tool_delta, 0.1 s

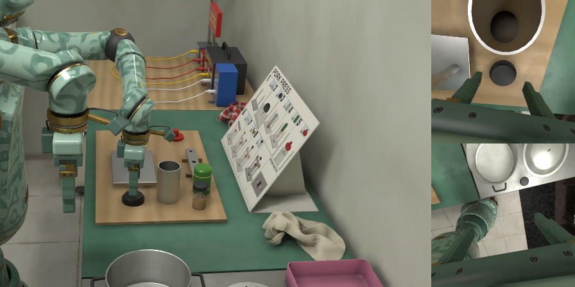R -212 577 938, 0 100 0, 17 0 -99, 110. L -143 807 1360, 0 100 0, 4 0 -100, 75. Base. Camera 875, 4 45 89, 100 -8 0

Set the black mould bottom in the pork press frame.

R500500500 L499499508500501500500 B500500500
